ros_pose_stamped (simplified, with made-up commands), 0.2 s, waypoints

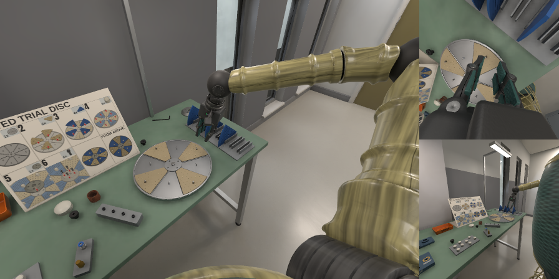R 655 -343 122, 23 14 -96, -84 -48 -27, 30. Base. Head -31 41. Camera 122 -44 612, 65 -39 -65, -52 -86 0
pose: {position: {x: 0.6549, y: -0.3431, z: 0.1216}, orientation: {x: -0.857, y: 0.498, z: -0.065, w: 0.117}}
gripper: {position: 0.0300}
base: {forward: 0.0000, left: 0.0000, turn_left: 0.000}
head: {pan: -0.543, tilt: 0.712}

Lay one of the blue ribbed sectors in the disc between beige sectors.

pose: {position: {x: 0.6860, y: -0.3715, z: 0.1498}, orientation: {x: -0.831, y: 0.551, z: -0.042, w: 0.070}}
base: {forward: 0.0004, left: 0.0000, turn_left: 0.000}
